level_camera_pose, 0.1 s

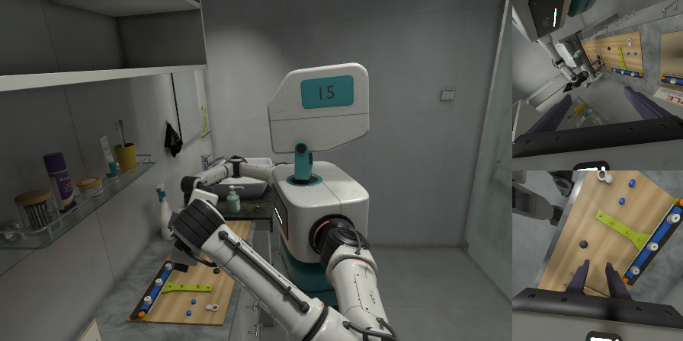R -259 654 1027, -1 100 1, -97 -1 -24, 40. L -169 342 617, -28 48 83, -32 77 -55, 128. Base. Camera 765, -2 33 94, 100 7 0
R435663507499600501403499476040 L458585404472548583468577445128 B500500500

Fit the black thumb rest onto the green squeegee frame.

R445666503499600500406500465040
